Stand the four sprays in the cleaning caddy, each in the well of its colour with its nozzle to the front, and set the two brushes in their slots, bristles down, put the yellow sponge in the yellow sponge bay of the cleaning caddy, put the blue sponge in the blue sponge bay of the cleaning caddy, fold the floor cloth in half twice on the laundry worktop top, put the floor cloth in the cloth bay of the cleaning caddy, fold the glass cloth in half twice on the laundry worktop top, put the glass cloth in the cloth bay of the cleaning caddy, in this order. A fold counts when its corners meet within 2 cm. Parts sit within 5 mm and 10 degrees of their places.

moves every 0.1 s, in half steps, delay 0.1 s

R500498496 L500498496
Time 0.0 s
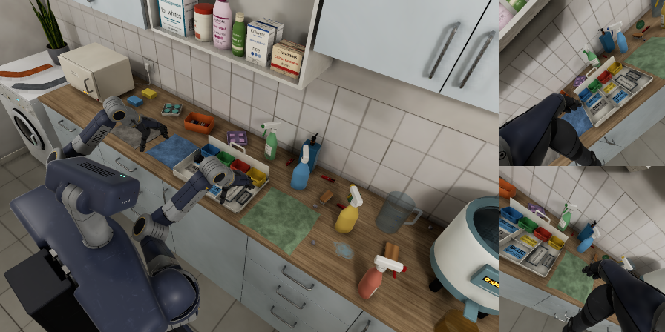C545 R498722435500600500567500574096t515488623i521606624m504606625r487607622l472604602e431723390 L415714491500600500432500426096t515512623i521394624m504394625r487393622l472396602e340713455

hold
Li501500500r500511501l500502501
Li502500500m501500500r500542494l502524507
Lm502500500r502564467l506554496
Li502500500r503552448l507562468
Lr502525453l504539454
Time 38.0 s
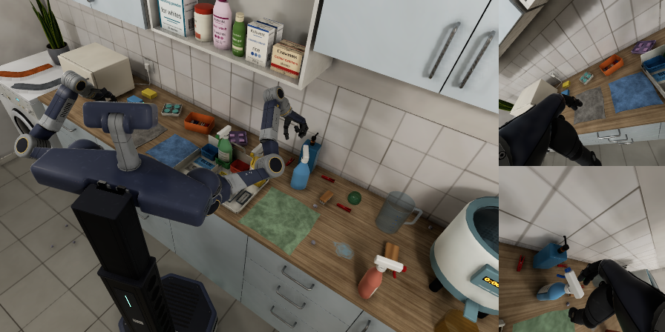C545 R566723523506597477596500528051t515513624i524580626m507580625r490540566l478539559e531711459 L354714540500600500473500404096t515512623i524395624m506394625r490460566l479462560e303713474

R576522472509546500500
R561530473507540499500
R537534481504528500500
R516526490503516499500
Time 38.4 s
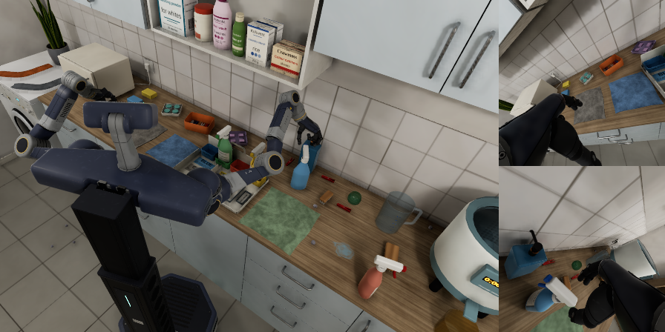C545 R581729518499598482600501495051t515513624i524580626m507580625r490540566l478539559e530709460 L355714540500600500473500404096t515512623i524395624m506394625r490460566l479462560e303713474

R503512495
hold
hold
hold
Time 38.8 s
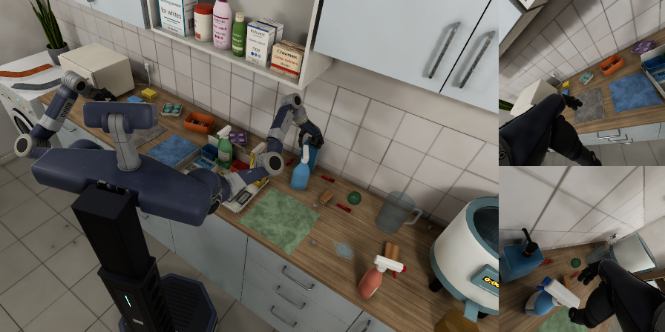C545 R582731517498598483600500491051t515513624i524580626m507580625r490540566l478539559e530710460 L354714540500600500473500404096t515512623i524395624m506394625r490460566l479462560e303713474

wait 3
R498498499
hold
hold
R497500496
hold
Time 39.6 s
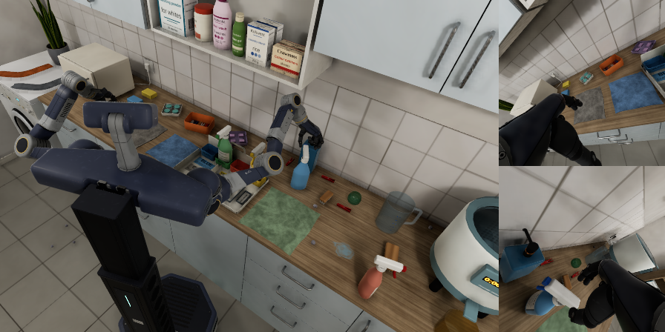C545 R582731517498598483600500491051t515513624i524580626m507580625r490540566l478539559e530710460 L354714540500600500473500404096t515512623i524395624m506394625r490460566l479462560e303713474

R500502496t500504500i500495500m500496500
R500512496t500505500m500495500
R498526495500502500500t500505500i500494500m500495500e505512491
R497536492t500504500i500493500m500495500e506520489
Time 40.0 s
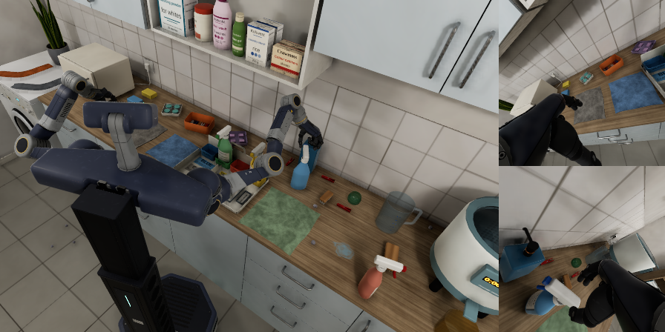C545 R582733517498598483600500491045t515516624i524577626m507577625r490540566l478539559e530711460 L354714540500600500473500404096t515512623i524395624m506394625r490460566l479462560e303713474

R499538493t500504500i500493500m500495500
R498536495t500504500i500493500m500495500
R498532495t500504500i500493500m500495500
R500516496t500504500i500493500m500495500
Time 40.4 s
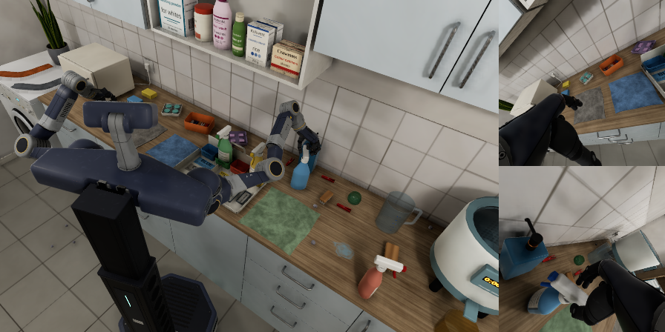C545 R581741516498598482599500490034t515521624i524569626m506571625r490540566l478539559e532716457 L354714540500600500473500404096t515512623i524395624m506394625r490460566l479462560e303713474

Rt500504500i500493499m500495500
Rt500505500i500499499m500495500
Rt500505500m500495500
Rt499505500m500495500
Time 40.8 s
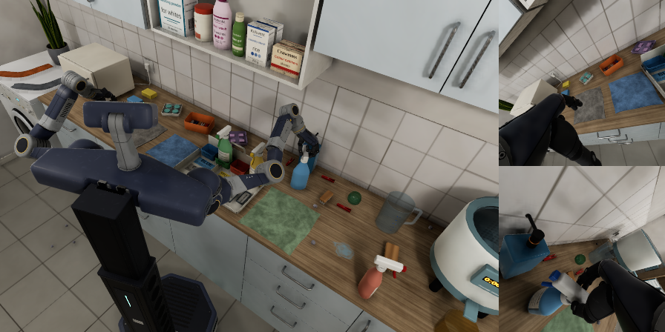C545 R581743516498598482599500490023t516525625i524563626m506565625r490540566l478539559e532718457 L355714540500600500473500404096t515512623i524395624m506394625r490460566l479462560e303713474

Rt500501500i499498500m500499500
Rt500508498i499494499m500495498r500500499l500501499
Rt501517495i499491498m499491496r500500497l501500497
Rt502522493i499489497m499489495l501501497
Rr500500497
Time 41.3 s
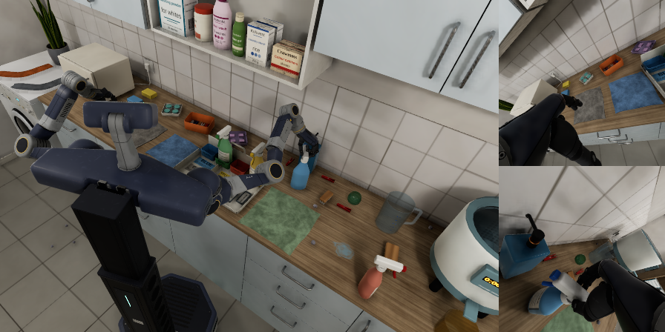C545 R581743516498598482599500490019t515528625i524563625m507563626r490540565l478539558e532717457 L354714540500600500473500404096t515512623i524395624m506394625r490460566l479462560e303713474

Rt502522493i498488496m499488495r500500497l501501497
R498496499
R498486499r500500497
R499474497r500501497l500500498
R500464496
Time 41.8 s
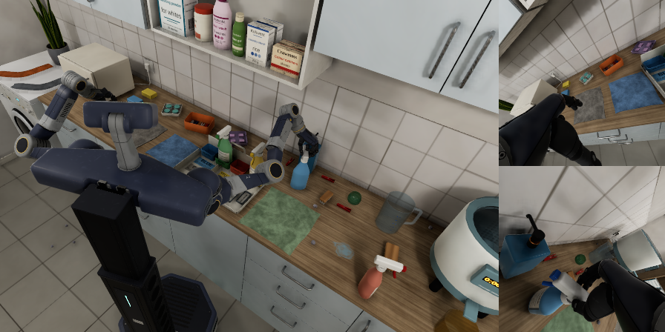C545 R581743516498598482599501490018t515529624i524562625m506562625r490540560l479540554e532717457 L355714540500600500473500404096t515512623i524395624m506394625r490460566l479462560e303713474

R497466496
R497474496m500489495r500501498l500501498
hold
hold
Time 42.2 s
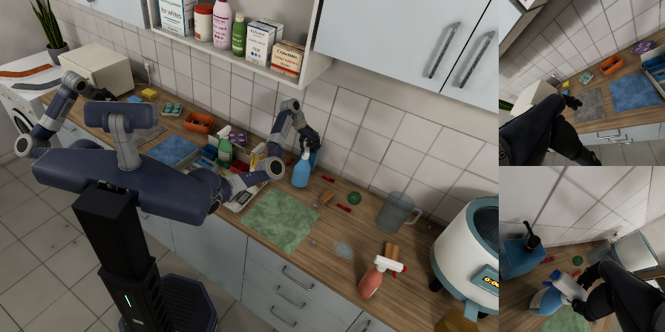C545 R582737516498598482599500490018t515528624i524562625m506562625r490541558l479540552e531714458 L355714540500600500473500404096t515512623i524395624m506394625r490460566l479462560e303713474

Rr499501499l500501499
hold
R497494496
hold
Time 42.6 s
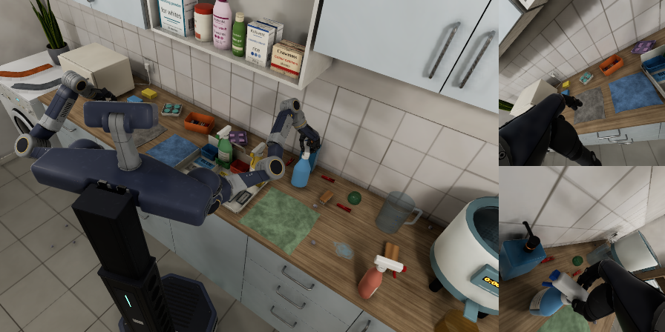C545 R582737516498598482599500490018t515528624i524562625m506562625r490542556l478542551e531714458 L355714540500600500473500404096t515512623i524395624m506394625r490460566l479462560e303713474

hold
hold
hold
R495492497503490499500
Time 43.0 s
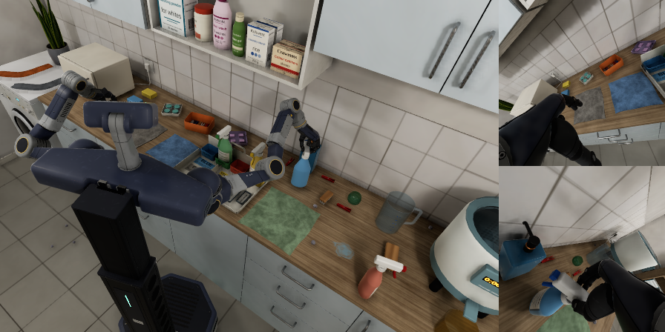C545 R581737516498598482599500490018t515528624i524562625m506562625r490542556l478542551e531714458 L355714540500600500473500404096t515512623i524395624m506394625r490460566l479462560e303713474

R493490496503478499500
R489486494500468500500
R485482494500464500500
R479482493500462500500
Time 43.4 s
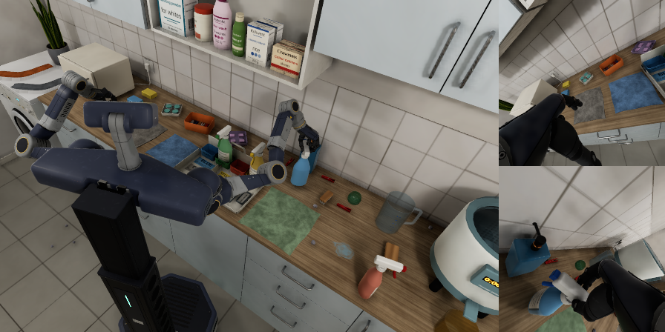C545 R580735516501599483600500505018t515528624i524562625m506562625r490542556l478542551e534717454 L355714540500600500473500404096t515512623i524395624m506394625r490460566l479462560e303713474

R475480491500462500500
R471478491500462500500e514512469
R469476490500462500500e514508469
R466474487499464502500e509510473
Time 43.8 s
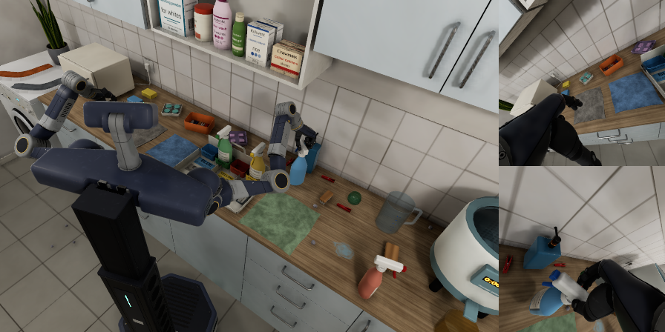C545 R576732515506598484594500533018t515528624i524562625m506562625r490542556l478542551e537721447 L355714540500600500473500404096t515512623i524395624m506394625r490460566l479462560e303713474

R464474483499464502500e509508473
R462474482500462500500
R462472482500462500500
R460470481501462503500
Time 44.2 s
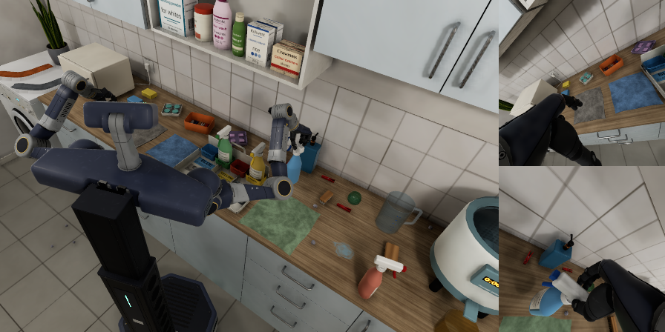C545 R568727512511598486581500559018t515528624i524562625m506562625r490542556l478542551e540723440 L355714540500600500473500404096t515512623i524395624m506394625r490460566l479462560e303713474

R457470478501462503500
R456470477500464500500
R455470474500464500500
R453470473499462502500
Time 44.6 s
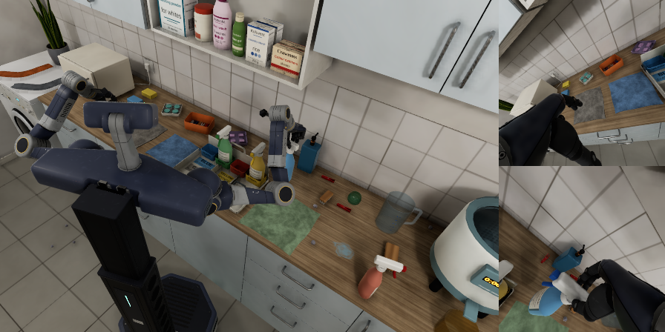C545 R559722508514598490561500580018t515528624i524562625m506562625r490542556l478542551e541724436 L355714540500600500473500404096t515512623i524395624m506394625r490460566l479462560e304713474

R454468471499462502500e511488474
R451466472500464500500e518474462
R449466469500464500500e519464460
R445466467499462502500e517462459
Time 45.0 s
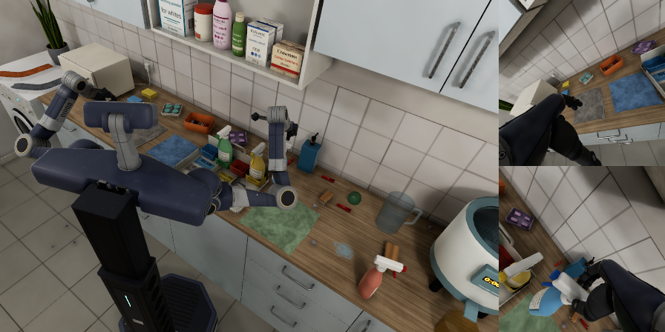C545 R549716503517598494535500594018t515528624i524562625m506562625r490542556l478542551e543722430 L355714540500600500473500404096t515512623i524395624m506394625r490460566l479462560e303713474

R441468467499462502500e514460460
R435468468499464502500e512460459
R431468468499464502500e510454460
R424468472499464502500e509444462
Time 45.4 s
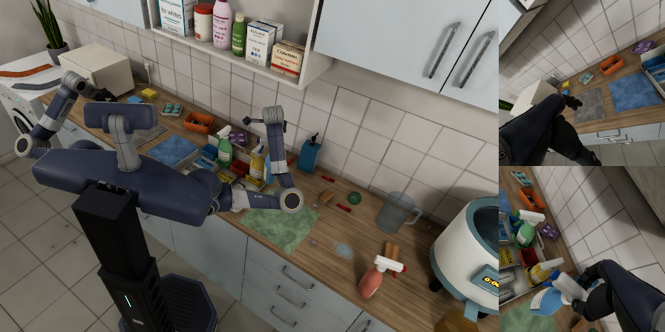C545 R536710496518598498507500600018t516528625i524562625m506562625r490542556l478542551e546714421 L355714540500600500473500404096t515512623i524395624m506394625r490460566l479462560e304713474

R417470477499462502500e503442468
R408472486501462503500e499456497
R400476497501464503500e498474530
R397484512499466502500e495484556
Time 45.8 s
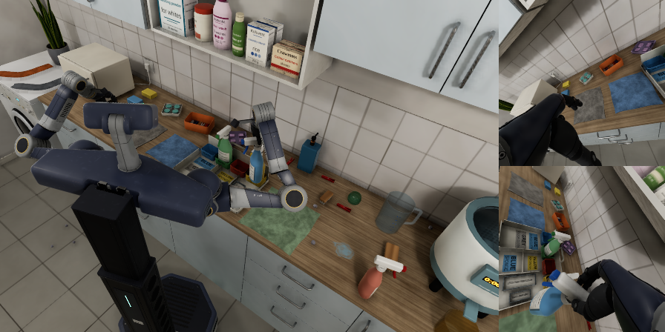C545 R518704492518598503478501598018t515528624i524562625m506562625r490542556l478542551e547703415 L355714540500600500473500404096t515512623i524395624m506394625r490460566l479462560e304713474

R398490523499468502500e489480569
R398496535499470502500e483478575
R404498542500472500500e479482579
R409502549502474501500e473488581
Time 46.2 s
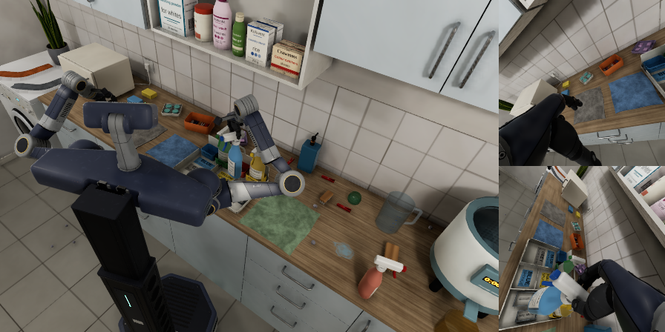C545 R496702498516598507455501589018t516528625i524562625m506562625r490542556l478542551e545698429 L355714540500600500473500404096t515512623i524395624m506394625r490460566l479462560e304713474

R414508557502476501500t500522493r500501500e466490582
R419512564500478500500e460488581
R423512570500482500500e457496579
R431516577502484501500e448510581
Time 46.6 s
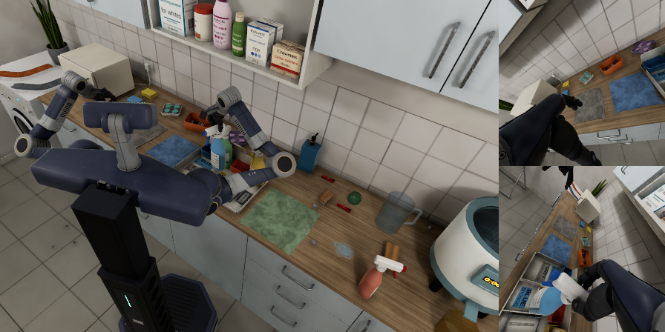C545 R476705511515598509439502579018t515528625i524562625m506562625r490543556l478542551e538695447 L354714540500600500473500404096t515512623i524395624m506394625r490460566l479462560e304713474

R438520580502484501500e448516574
R448522583502484501500e445512566
R455524587502486501500e444510559
R466528591502486501500e446512551
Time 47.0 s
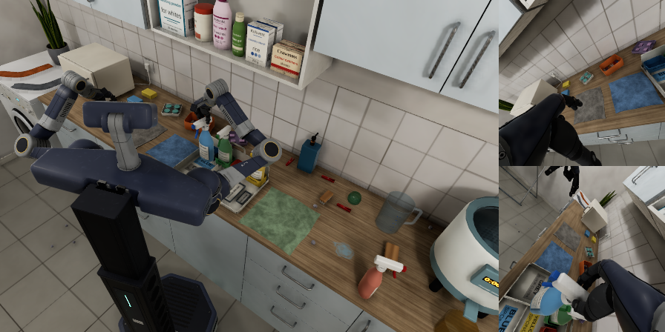C545 R462710529514598511429502571018t515528625i524562625m506562625r490543556l478542551e526697464 L354714540500600500473500404096t515512623i524395624m506394625r490460566l479462560e303713474

R476530593502488501500e444512547
R493536596502490501500e444516543
R507540594503490499500e447512536
R527540586503492499500
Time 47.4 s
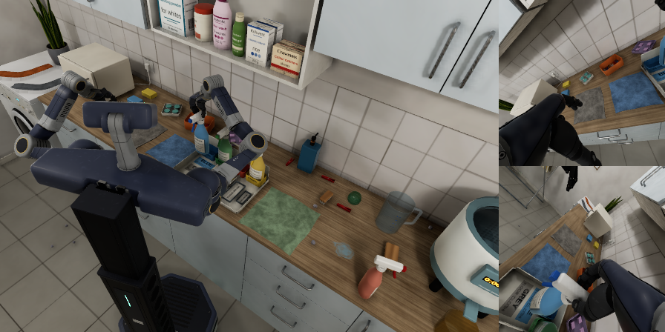C545 R456717551512599512423502563018t515528625i524562625m506562625r490543556l478542551e514700475 L354714540500600500473500404096t515512623i524395624m506394625r490460566l479462560e303713474

R541538573502492501500
R540534548t502522493
R533522524503498499500
R520508508503498499500
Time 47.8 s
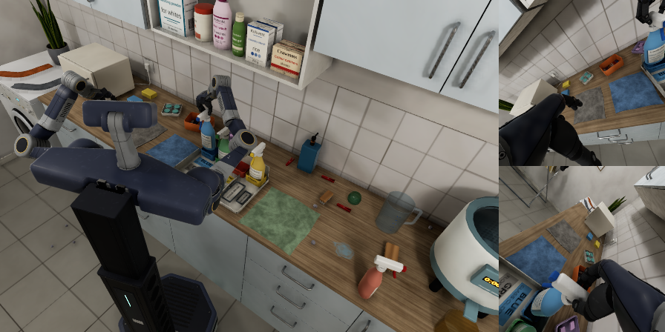C545 R462727567511599512419502559018t515528625i524562625m506562625r490543556l478542551e505702480 L354715540500600500473500404096t515512623i524395624m506394625r490460566l479462560e303713473

hold
hold
hold
hold
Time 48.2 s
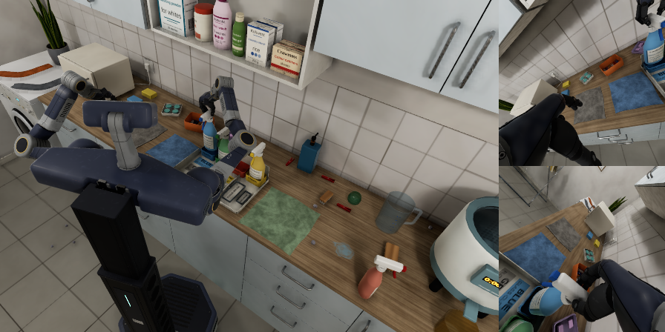C545 R464728569511598513418502558018t515528625i524562625m506562625r490543556l478542551e504703480 L354714540500600500473500404096t515512623i524395624m506394625r490460566l479462560e303713473

hold
R503496495
hold
hold
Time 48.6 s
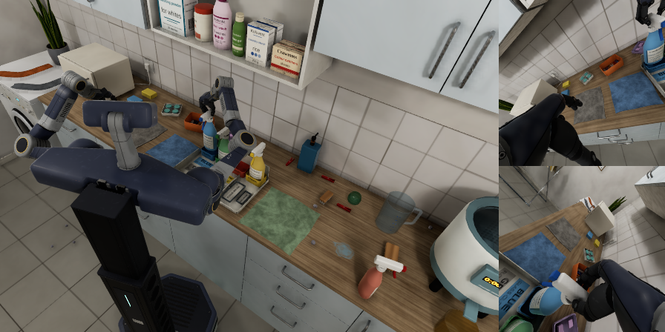C545 R464728569511598513419502558018t515528625i524562625m506562625r490543556l478542551e505703480 L354714540500600500473500404096t515512623i524395624m506394625r490460566l479462560e303713473

hold
R501494494
hold
R503494495
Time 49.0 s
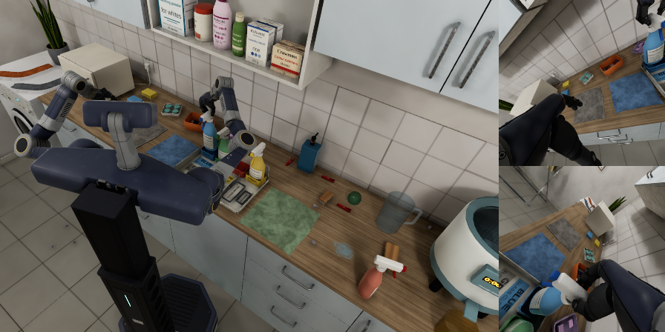C545 R464728569511598513419502558018t515528625i524562625m506562625r490543556l478542551e505703480 L354714540500600500473500404096t515512623i524395624m506394625r490460566l479462560e303713473

hold
hold
hold
R503506495497502501500
R504518493496504503500
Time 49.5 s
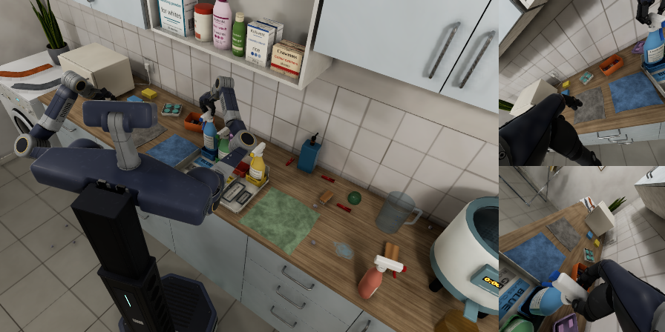C545 R464728568511598513419502558018t515528625i524562625m506562625r490543556l478542551e505703480 L354714540500600500473500404096t515512623i524395624m506394625r490460566l479462560e303713473

R502524492
R503518495
R500508496
R500500496
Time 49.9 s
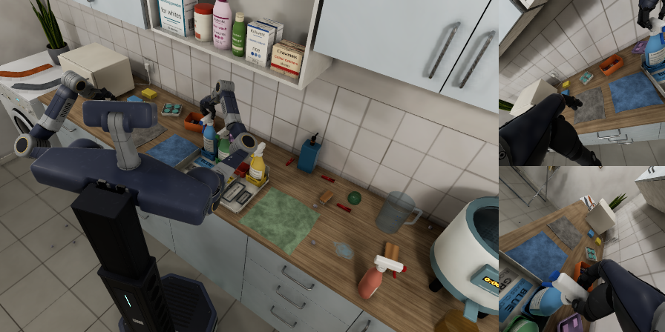C545 R465733568511599512420502559018t515528625i524562625m506562625r490543556l478542551e506706480 L354714540500600500473500404096t515512623i524395624m506394625r490460566l479462560e303713473

hold
hold
R502510496
R503526495
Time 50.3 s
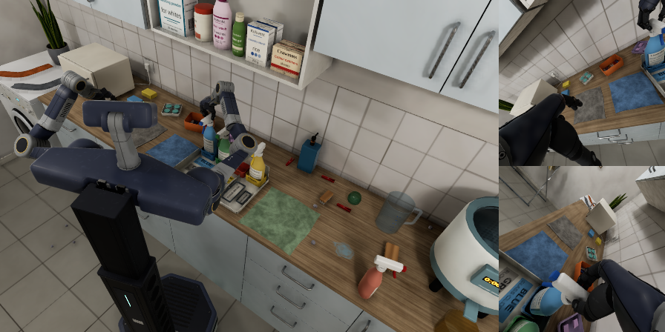C545 R465734568511599512420502559018t515528625i524562625m506562625r490543556l478542551e506707480 L354714540500600500473500404096t515512623i524395624m506394625r490460566l479462560e303713473

R503532495
R500528496e503510499
R500516496t503522493m500490496
hold
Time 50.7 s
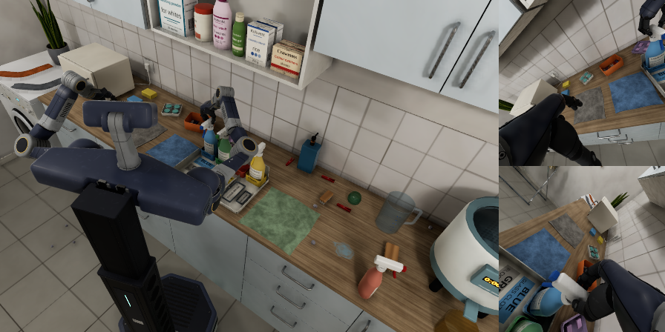C545 R465741568511599511420502559018t515528625i524562625m506562625r490543556l478542551e507710479 L354714540500600500473500404096t515512623i524395624m506394625r490460566l479462560e303713474

hold
hold
R500500496t501517495i499491497m499492497
Rt500506499i500497499m500497499
Rt500499500i500501500m500501500
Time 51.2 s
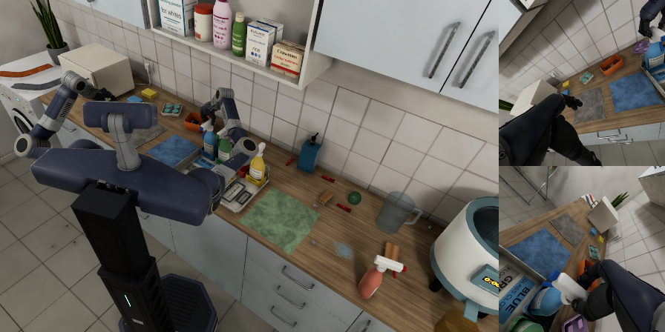C545 R465742568511599512420501560019t515528625i524562625m507562625r490543556l478542551e507711479 L354714540500600500473500404096t515512623i524395624m506394625r490460566l479462560e303713474

Rt500498500i500502500m500502500
Rt500497500i500504500m500503500
Rt500496500i500504500m500504500
Rt500493500i500509500m500510500r500499502l500498504
Rt500495500m500508500r500498506l500499503
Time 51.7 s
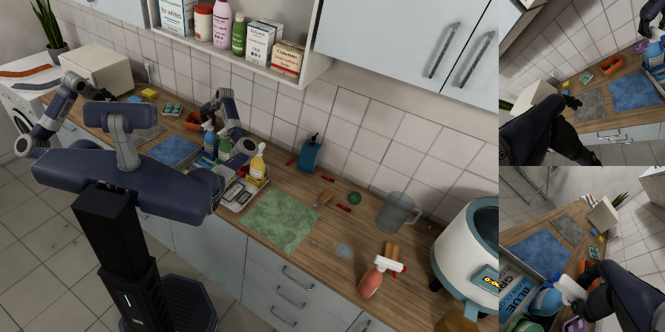C545 R464742568511599512420502559026t515524625i524566625m507565626r490543556l478542551e507711479 L354714540500600500473500404096t515512623i524395624m506394625r490460566l479462560e303713474

Rr500499504l501498506
Rl500500504
R502498496t500501500r500498503
Rr500498504l500500502
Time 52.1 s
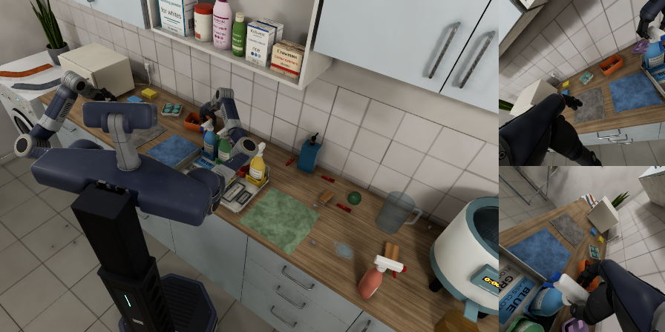C545 R465742568511599512420502559038t515520625i524573625m507573626r490541561l478540556e507711479 L354714540500600500473500404096t515512623i524395624m506394625r490460566l479462560e303713474

R502494496
R502480496
R502462492500502500500r500501501l501500501
R512440481500508500500r500501501
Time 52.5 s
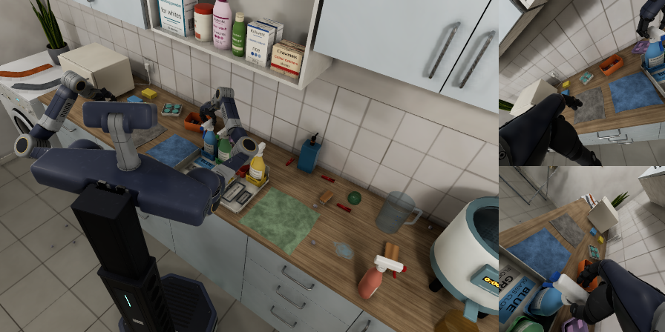C545 R465740568511599512420502559037t515521625i524573625m507573626r490539565l478540558e507710479 L354714540500600500473500404096t515512623i524395624m506394625r490460566l479462560e303713474

R529426466500514500500r500501501
R558438440500522500500l500499501
R583458419499530502500e586492439
R594474411498536504500e589496425 Le501502503
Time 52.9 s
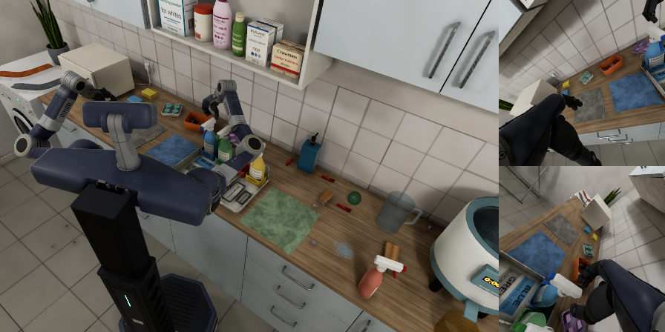C545 R471727561512599510426502568037t515521625i524573625m507573626r490540566l479540559e515705474 L354714540500600500473500404096t515512623i524395624m506394625r490460566l479462560e303713474

R596484410496538503500e581500418
R595490410496540503500
R595494410498544504500
R595496410498546504500e555506407
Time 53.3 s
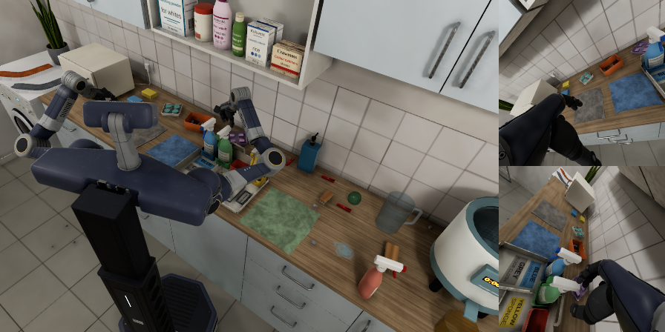C545 R492723541512599506449501586037t515521625i524573625m507573626r490540566l478539560e533705456 L354714540500600500473500404096t515512623i524395624m506394625r490460566l479462560e303712474

R596496410496546503500
R596496410496546503500
R594496411498546504500e528506408
R595498410499544502500e521504403
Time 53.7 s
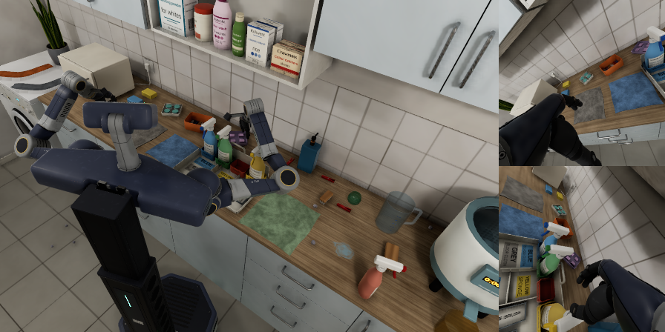C545 R512722521511599501481501598037t515521625i524573625m507573626r490540566l478539560e544707435 L354714540500600500473500404096t515512623i524395624m506394625r490460566l479462560e304713474

R596498410499542502500e514506404
R596498410499540502500
R594498411499536502500
R586498418499532502500
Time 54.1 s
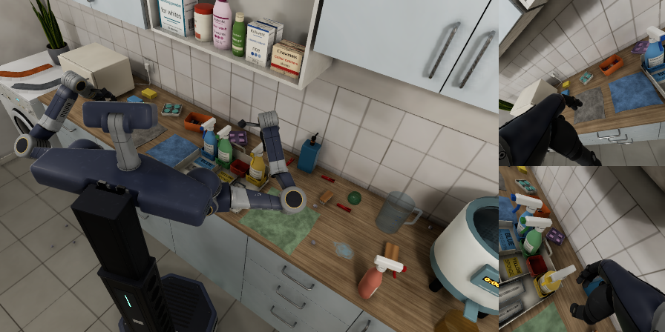C545 R533722502509600498514501599037t515521625i524573625m507573626r490540566l478539560e547709413 L354714540500600500473500404096t515512623i524395624m506394625r490460566l479462560e304713474

R574498428499526502500e493510435
R555498447500518500500e493500453
R536498465500510500500
R516498482
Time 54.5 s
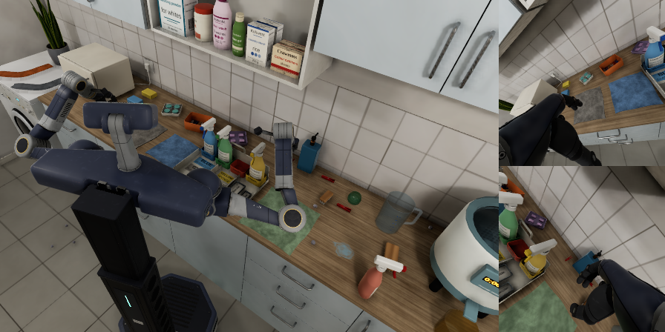C545 R550721486507600497534501594037t515521625i524573625m507573626r490540566l478539560e545712398 L355714540500600500473500404096t515512623i524395624m506394625r490460566l479462560e304713474

hold
hold
hold
hold
